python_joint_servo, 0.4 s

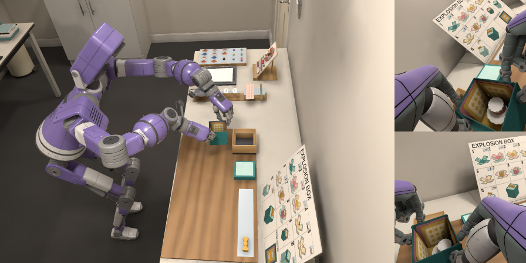R joints -35 130 62 116 45 -57 135, 615 -144 150, 38 49 -79, 79 -61 0, 9, tips 15 30 125, 15 65 126, 6 44 73, -10 40 65. L joints 116 9 -68 64 65 -63 14, 679 -74 153, 7 -7 -99, -79 61 -10, 10, tips 15 -30 124, 15 -66 126, 7 -43 73, -10 -40 65. Torso joints 331. Base. Camera 690 -1234 1269, -8 70 -71, 100 2 -10
right.servo_j([-0.610, 2.271, 1.089, 2.018, 0.793, -0.997, 2.362])
right.gripper.move(0.009)
right.move_thumb(0.015, 0.030, 0.125)
right.move_index(0.015, 0.065, 0.126)
right.move_middle(0.006, 0.044, 0.073)
right.move_ring(-0.010, 0.040, 0.065)
left.servo_j([2.022, 0.159, -1.184, 1.109, 1.128, -1.107, 0.251])
left.gripper.move(0.010)
left.move_thumb(0.015, -0.030, 0.124)
left.move_index(0.015, -0.066, 0.126)
left.move_middle(0.007, -0.043, 0.073)
left.move_ring(-0.010, -0.040, 0.065)
torso.move(0.331)
base.move(0.000, 0.000, 0.000)

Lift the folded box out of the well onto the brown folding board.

right.servo_j([-0.610, 2.128, 1.042, 2.131, 0.720, -0.928, 2.308])
right.move_thumb(0.016, 0.030, 0.125)
right.move_index(0.015, 0.064, 0.126)
right.move_middle(0.006, 0.044, 0.072)
right.move_ring(-0.010, 0.040, 0.064)
left.servo_j([1.976, 0.196, -1.227, 1.335, 0.985, -1.157, 0.518])
left.gripper.move(0.009)
left.move_thumb(0.015, -0.031, 0.124)
left.move_index(0.015, -0.065, 0.126)
left.move_middle(0.006, -0.043, 0.072)
